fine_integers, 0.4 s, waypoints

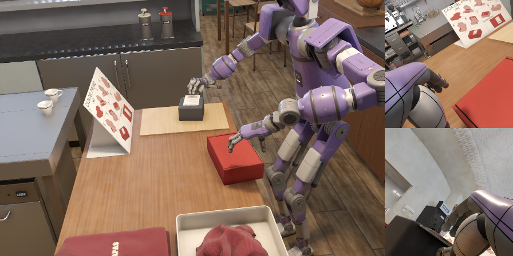R 431 -355 907, 63 65 -42, 29 30 91, 26, tips 15 26 124, 24 67 125, 6 67 125, -10 40 66. L 422 302 992, 6 -21 -98, -91 40 -14, 96, tips 15 12 123, 21 -106 124, 4 -106 125, -13 -107 122. Base. Camera 902 1335 1764, -22 -83 -52, -95 29 -6
43140,-35533,90707,8837,21811,13933,2584,1509,2623,12449,2362,6702,12543,620,6711,12548,-1024,4012,6611,42239,30194,99167,16573,-25701,3215,9600,1506,1181,12314,2144,-10570,12424,373,-10623,12516,-1267,-10670,12198,0,0,0

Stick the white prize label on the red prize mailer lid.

43141,-35553,90714,8843,21807,13929,986,1517,3485,12451,2364,5831,12547,619,5838,12551,-1024,4022,6652,42257,30175,99174,16588,-25670,3184,9600,1516,1192,12333,2138,-10566,12431,377,-10660,12512,-1260,-10665,12202,0,20,0
